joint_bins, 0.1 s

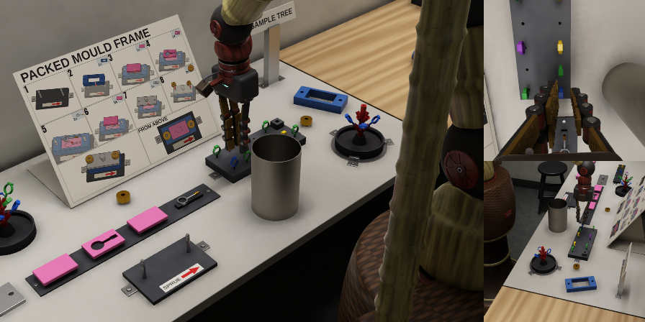R joints -8 21 43 76 -2 41 85, 618 74 892, -2 -3 -100, -97 -26 3, 18. Torso joints 268. Camera -471 653 1739, 71 -38 -59, -48 -88 -1

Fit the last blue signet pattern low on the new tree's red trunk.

127 127 130 129 128 123 131 34 128
